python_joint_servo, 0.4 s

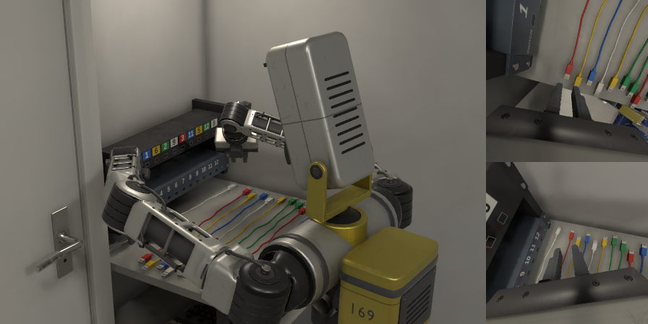R joints 86 44 -69 79 42 -104 78, 589 -395 148, 35 -54 -76, -83 -55 1, 20. L joints 105 4 -110 52 117 -79 -36, 564 14 70, 2 -12 -99, -98 -18 0, 19. Torso joints 324. Base. Camera -525 983 832, 58 -73 -37, -78 -63 0
right.servo_j([1.506, 0.776, -1.198, 1.387, 0.733, -1.814, 1.360])
right.gripper.move(0.020)
left.servo_j([1.830, 0.073, -1.928, 0.913, 2.049, -1.375, -0.622])
left.gripper.move(0.019)
torso.move(0.324)
base.move(0.000, 0.000, 0.000)

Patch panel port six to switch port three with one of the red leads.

right.servo_j([1.458, 0.568, -1.279, 0.874, 0.641, -1.716, 1.558])
left.servo_j([1.831, 0.075, -1.928, 0.918, 2.048, -1.372, -0.619])
